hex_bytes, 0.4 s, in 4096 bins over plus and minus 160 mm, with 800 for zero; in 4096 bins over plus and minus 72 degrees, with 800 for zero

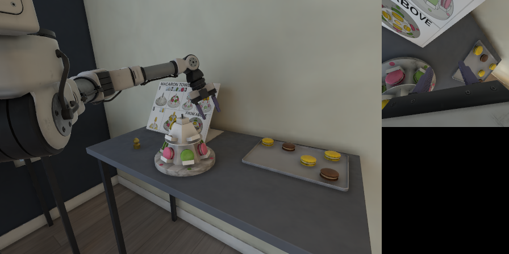R 77 220 814, 38 92 -3, 91 -37 20, 62. Base. Camera 1225, -2 32 95, 100 5 0

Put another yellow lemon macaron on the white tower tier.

771ACE9FB81994696470B800800800
